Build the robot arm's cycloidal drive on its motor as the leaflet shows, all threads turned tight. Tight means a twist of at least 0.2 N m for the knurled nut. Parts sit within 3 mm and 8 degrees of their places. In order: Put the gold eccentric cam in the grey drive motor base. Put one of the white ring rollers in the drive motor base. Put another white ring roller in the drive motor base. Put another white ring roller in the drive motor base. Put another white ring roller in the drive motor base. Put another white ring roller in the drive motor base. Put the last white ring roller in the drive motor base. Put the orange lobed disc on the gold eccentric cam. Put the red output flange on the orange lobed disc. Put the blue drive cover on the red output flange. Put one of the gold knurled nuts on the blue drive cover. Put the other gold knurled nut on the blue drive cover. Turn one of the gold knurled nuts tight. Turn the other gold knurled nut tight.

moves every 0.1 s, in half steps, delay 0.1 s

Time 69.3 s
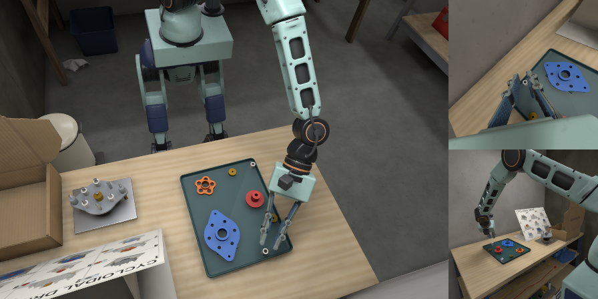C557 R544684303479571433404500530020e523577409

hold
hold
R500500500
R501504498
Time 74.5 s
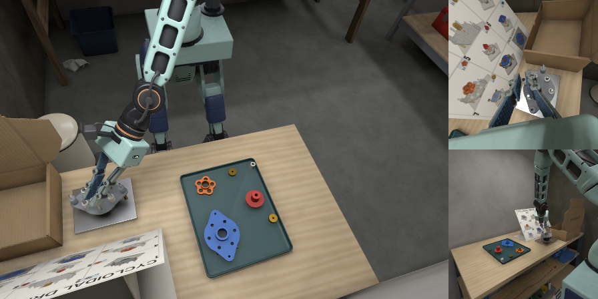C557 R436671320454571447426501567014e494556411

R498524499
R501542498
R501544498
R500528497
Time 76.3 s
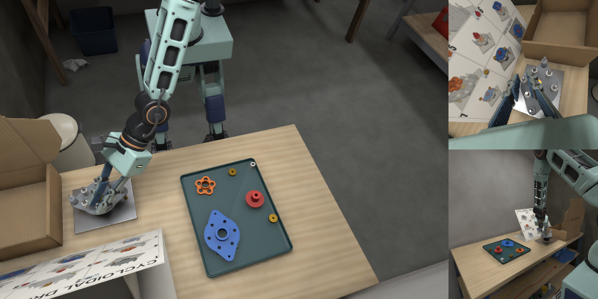C557 R436679320453571448426501567020e492559406

R553448524501496498500e524462558
R572476536503494500500
R587502543503492500500
R596514545503492500500
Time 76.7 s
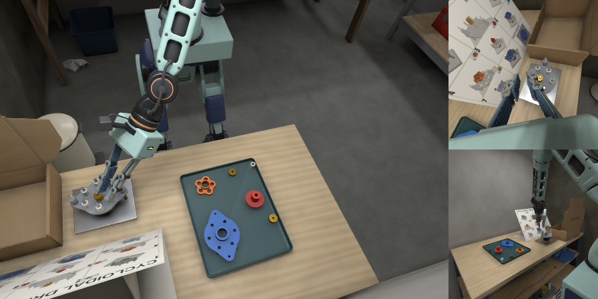C557 R447667325456572446424501564020e498552418

R597516544503492500500
R594516544504492498500
R594516544504492498500
R593516545504492498500
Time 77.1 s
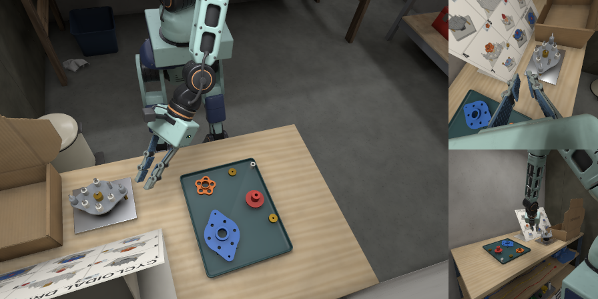C557 R468670334460573445420501559020e503549426

R593516545503492497500
R593516545503492497500
R594514544504492498500
R594514544504492498500
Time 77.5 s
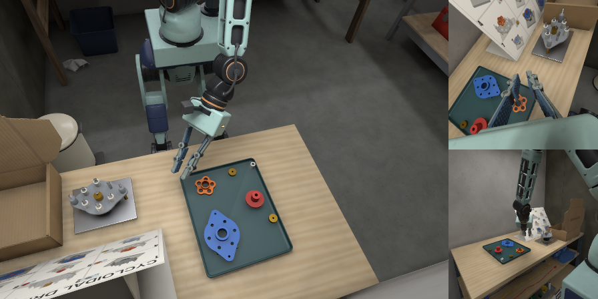C557 R489673345464575444416501554020e508548432

R594514544503492500500
R594516544503492500500
R594516544503492497500
R594514544503492497500
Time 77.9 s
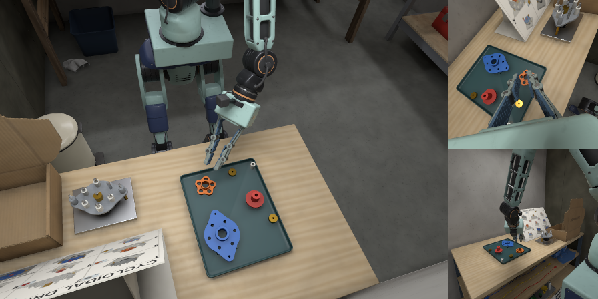C557 R509676354468576443413500549020e513548436

R594514544504492498500
R594516544504492498500e533514517
R584518538503492497500
R559528527
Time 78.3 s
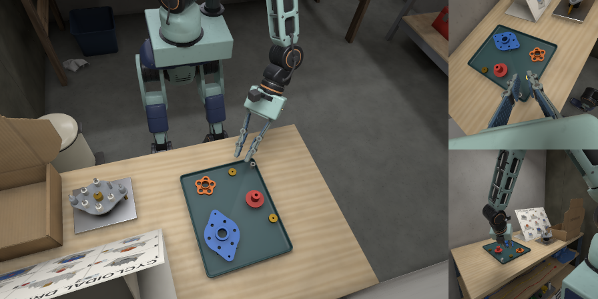C557 R530680364472578443410500544020e519551440

R528536513
R510526503
R503508500500498500500
hold
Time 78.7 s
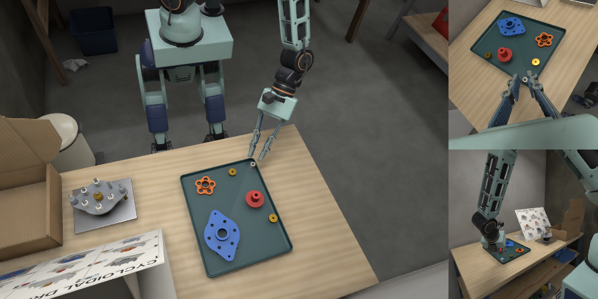C557 R538686368474578443409500542020e526555440

hold
R495522493501500498500
R492544488
R495544490
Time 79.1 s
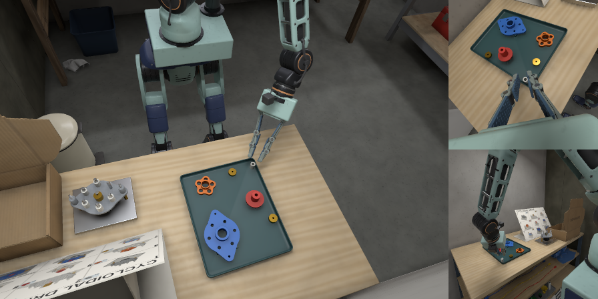C557 R538687367475578443409501542020e527556440

R500530497
R502514501
hold
hold
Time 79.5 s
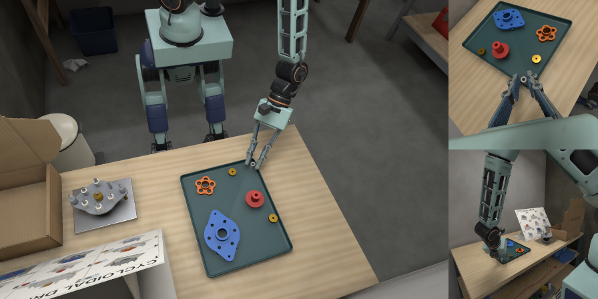C557 R537694366474578443409501542020e531561438

R500502500500500500480
hold
hold
hold
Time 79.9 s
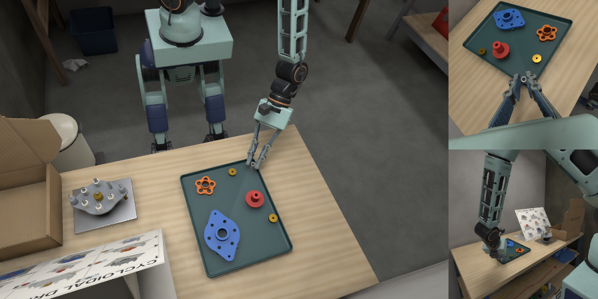C557 R538694366475578443409501542014e531561438

hold
hold
R481476494502506501500
R459454486502514501500
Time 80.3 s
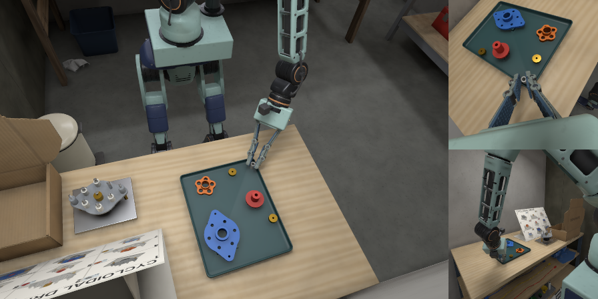C557 R538694366475578443409501542014e531561438

R429454476500522500500
R405470469500530500500
R397476467500534500500
R395474465500534500500
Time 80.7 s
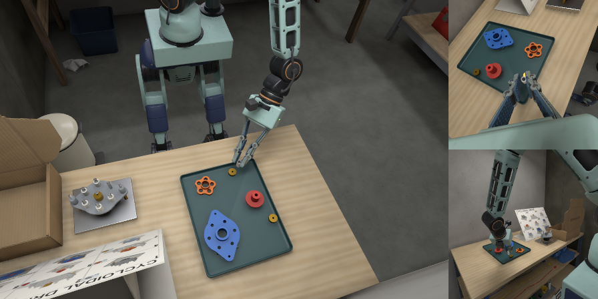C557 R523686361466579448417501555014e522555435

R397472467499534502500
R397472467499534502500
R398474468502534501500
R397474467500534500500
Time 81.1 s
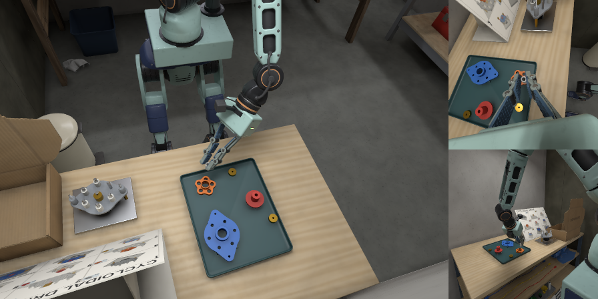C557 R501680354454578458433501575014e514552429

R398474465499534502500
R398474465499534502500
R400474466499534502500
R397474467499534502500
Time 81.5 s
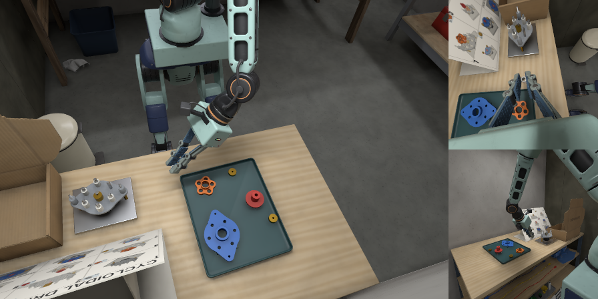C557 R478674346445578472455501589014e505552422

R398474468499532502500
R398474468499532502500
R401474468499532502500
R407482470500530500500
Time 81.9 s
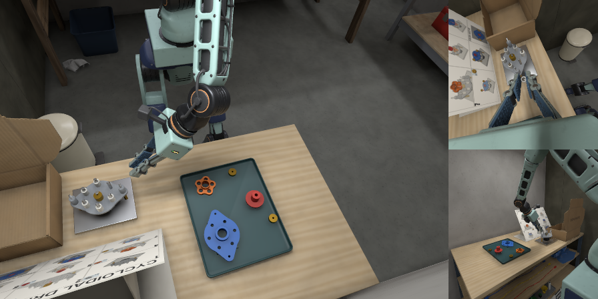C557 R455668339439578486479501598014e497555414

R433504477500522500500
R464524487499512502500
R487520494
hold
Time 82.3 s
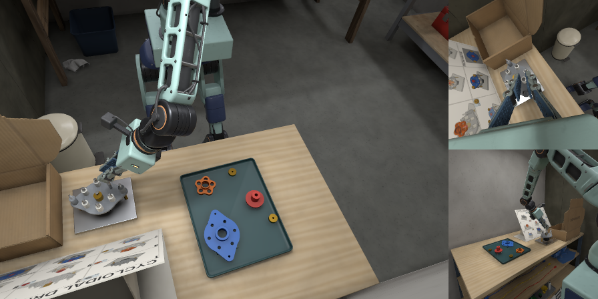C557 R440669334437578498497500600014e491560405

hold
hold
hold
R500508500
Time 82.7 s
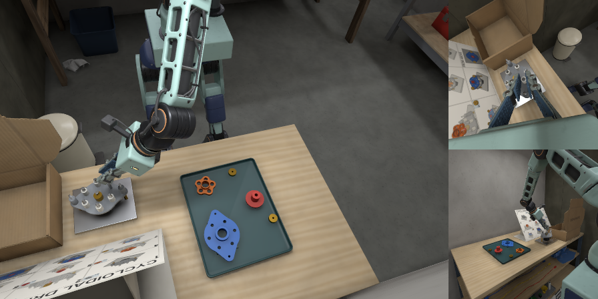C557 R440670334437578497496501600014e491561405

R500514500
R500516500
R500518500
R500534500
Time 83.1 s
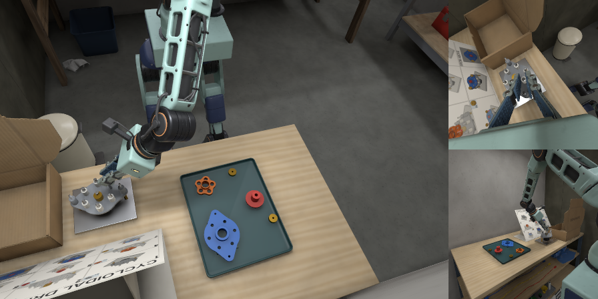C557 R440672334437577497497501600014e492562404

R500548500
R500538500
R502518501498500499500
R502506501
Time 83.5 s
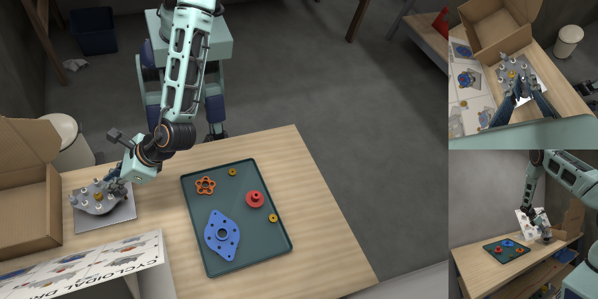C557 R440680334437577497497501600014e493566400

hold
hold
R500502500501500498510
R500502500501500498506
hold
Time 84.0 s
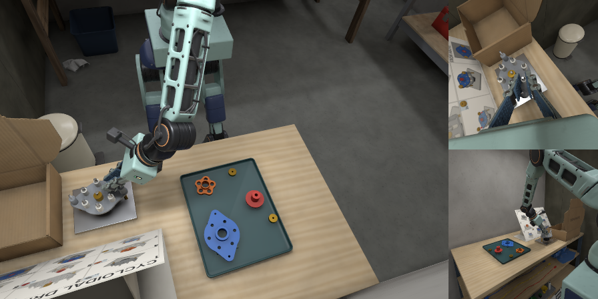C557 R440680334437578497497501600014e493566400

hold
R500500500
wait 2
R500468500
R506440502500498500500
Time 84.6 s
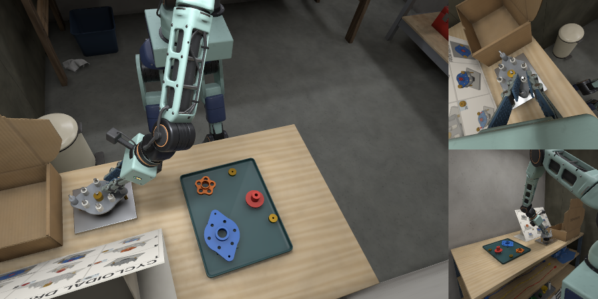C557 R440680334437578497497501600020e493566400

R529436506501488498500
R553454512504478495500
R572480514505470491500e511462546
R578506517506468490500
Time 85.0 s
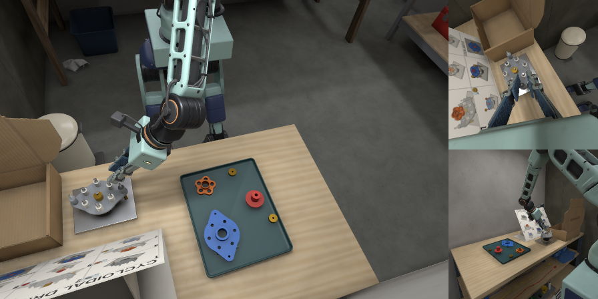C557 R448668335440580491485500599020e492557409

R581520517506466490500
R583522516506466490500
R583520516506466490500
R583520516506466490500
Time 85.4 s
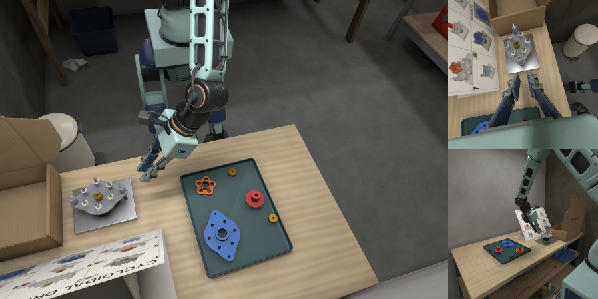C557 R466672339450584480460498592020e494552416

R582520518506464490500
R582520518506464490500
R582520518506466490500
R582520518506466490500
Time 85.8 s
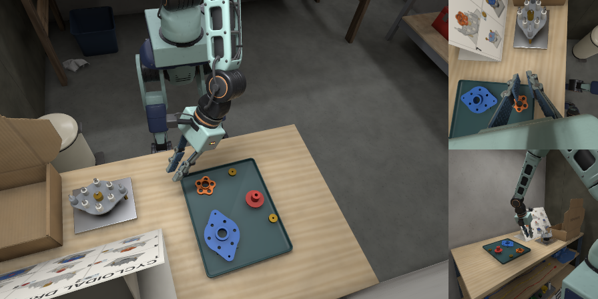C557 R484676343463589472437498577020e495550420

R579520518505466488500
R572522514503470490500
R551532512504478493500
R529540506504488495500
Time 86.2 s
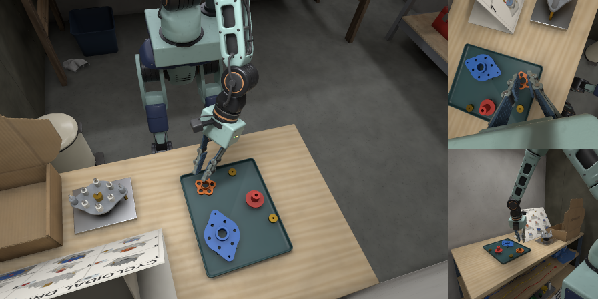C557 R501681347476592468420501560020e496549422

R510528503
hold
hold
hold
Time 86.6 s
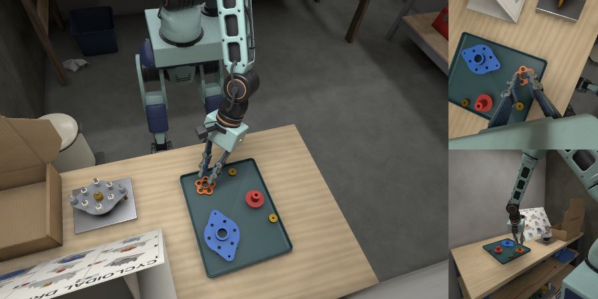C557 R503686347478592468418501558020e498551419

R498512496500500500513
R497524495
R497528495
R497526495
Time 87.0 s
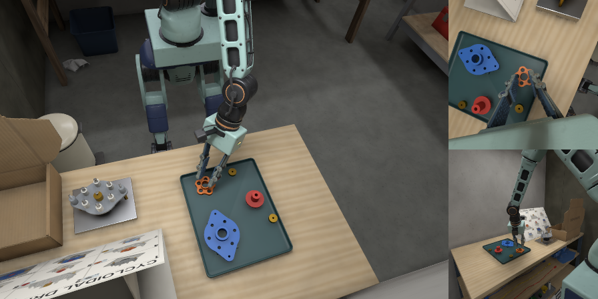C557 R503689347479592468418501558033e499552418

R497528497
R498526499
R500516500
hold
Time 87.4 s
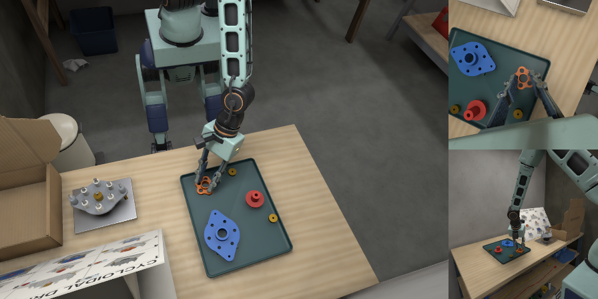C557 R502695346478592468418501558033e502556415

hold
R500500500500500500467
hold
hold
hold
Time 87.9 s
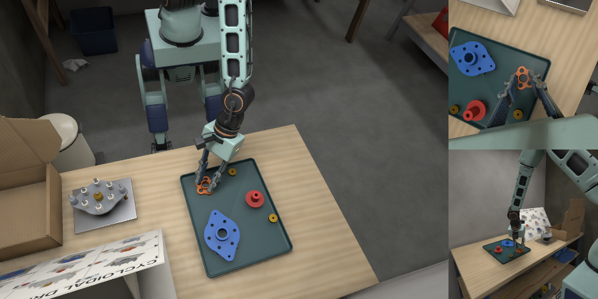C557 R502695346479592468418501558027e502556414

hold
hold
hold
hold
R485474495500498500500
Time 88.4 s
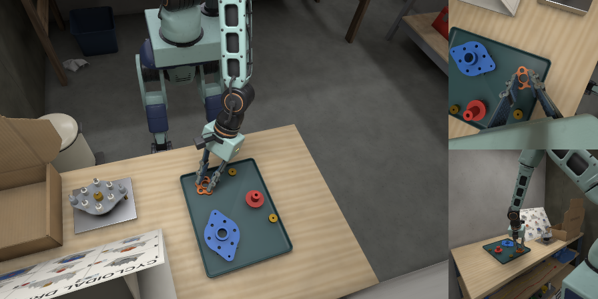C557 R502695346479592468418501558026e502556414

R468448491500494500500
R441442486498492499500
R418452479500490500500
R409458474500488500500
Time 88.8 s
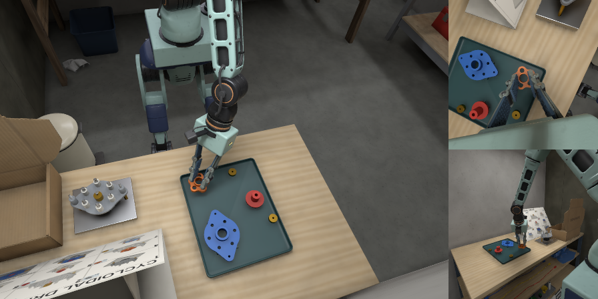C557 R495686344480592467416501555025e494551418

R409458474500488500500
R409456474500488500500
R409454474500488500500
R406456475500488500500
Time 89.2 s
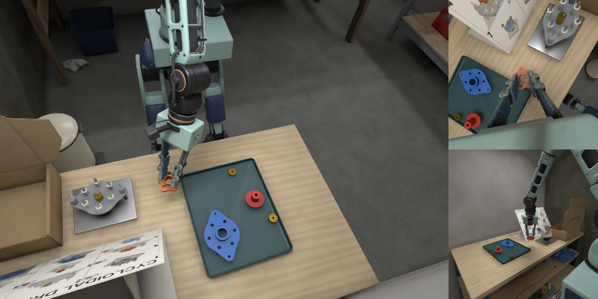C557 R475676339483592465412502547025e478546421

R409456474500486500500
R409456474500486500500
R409456474499488502500
R409462474499488502500
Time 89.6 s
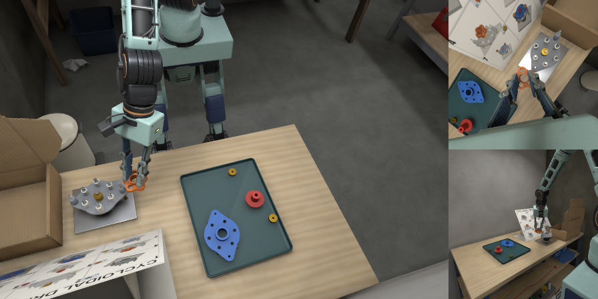C557 R455667333486592463408501538025e462544425

R412474477500488500500
R429506481500490500500
R451538487500494500500
R477550490499496502500e472524474
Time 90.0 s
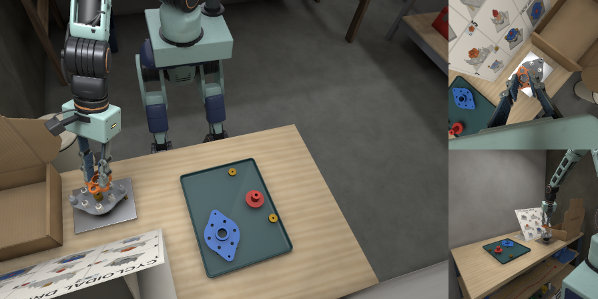C557 R436662328489592462405501530025e450546426

R491546498e484520479
R500528500
hold
R502500501
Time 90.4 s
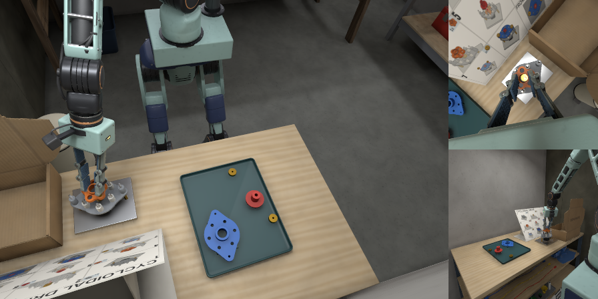C557 R433671327490592462404501528025e446551422

hold
R500502500
R500512500
R500522500500502500500
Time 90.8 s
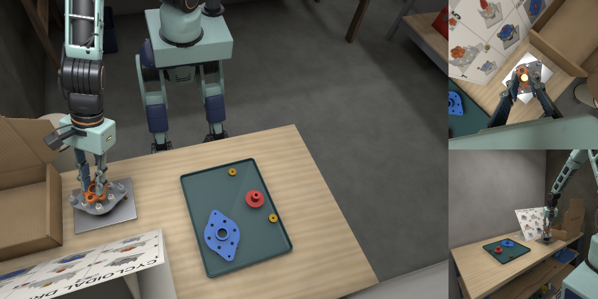C557 R433671327490592462404501528025e446551422

R500520500
R500510500
R500504500
R500506500
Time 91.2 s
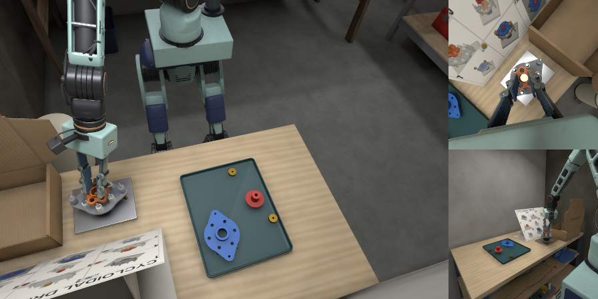C557 R433675327489592462404501529025e446552419

hold
hold
R498502499
R497502497
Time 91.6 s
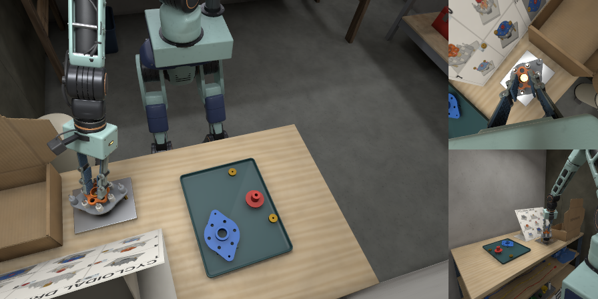C557 R433675327489592462404501529025e446552419

R498502499500498500500
R501500498
R503498500500498500500
R502500501
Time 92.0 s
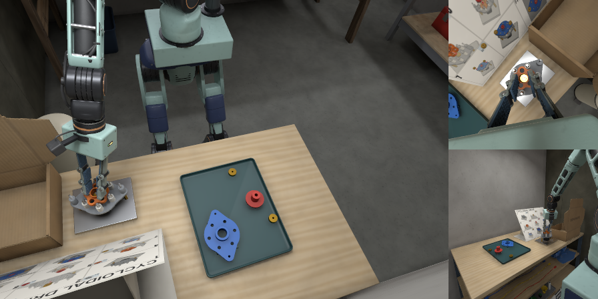C557 R433675327489592462404501528025e446552419

R500500503
R500500503
R499500502500504500500
R497500500500506500500
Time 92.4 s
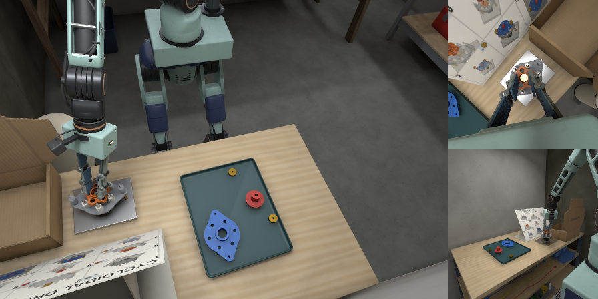C557 R433675327490592462404501528025e446552419

R498500499
R498500499500502500500
R500500497
R501500498500498500500
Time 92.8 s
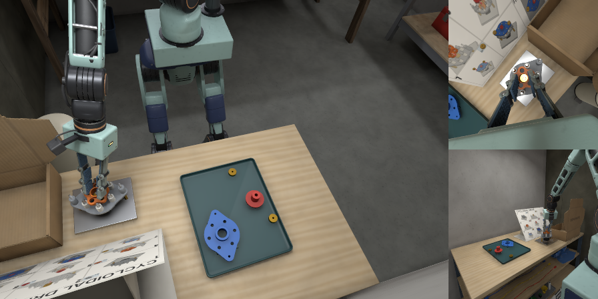C557 R433676327489592462405501531025e447552419

R502500501497496500500
R500502503493498502500
R500500503
hold
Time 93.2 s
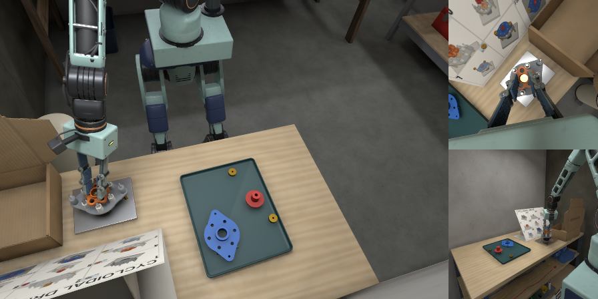C557 R433676327489591460404501529025e447552419

hold
R500502500
hold
hold
hold
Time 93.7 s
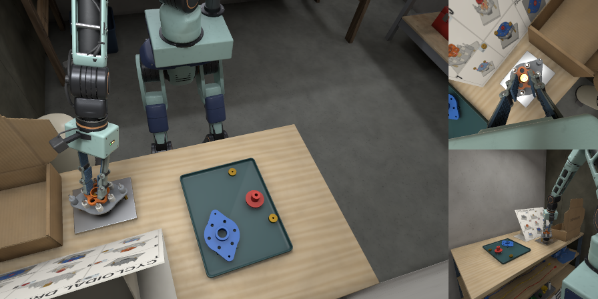C557 R433676327488591459404501529025e448551419

hold
R500502500
R500506500
hold
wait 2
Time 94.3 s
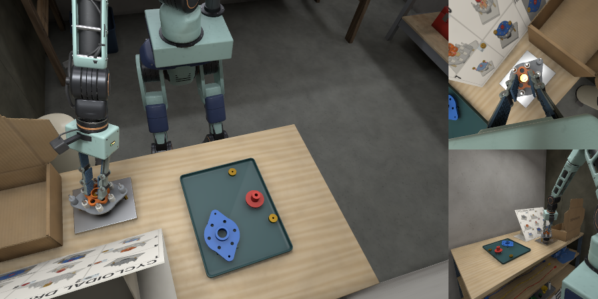C557 R433677327488591459404501529025e448552419

R500510500
R500520500497500500500
R500520500
R500512500
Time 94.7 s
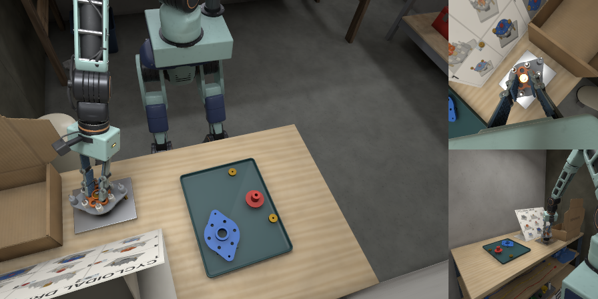C557 R433679327488590458404501529025e448553418

R500506500
hold
hold
R500502500500500500510
R500502500500500500505
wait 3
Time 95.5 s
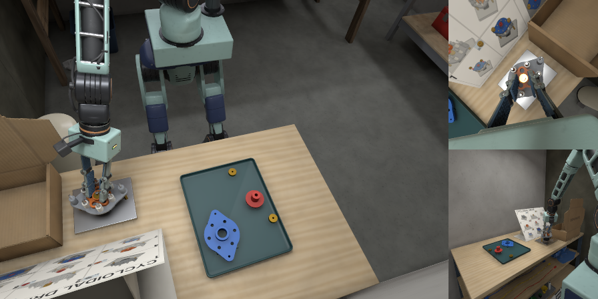C557 R433680327488590458404501529025e448553417

hold
hold
hold
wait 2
R503470500
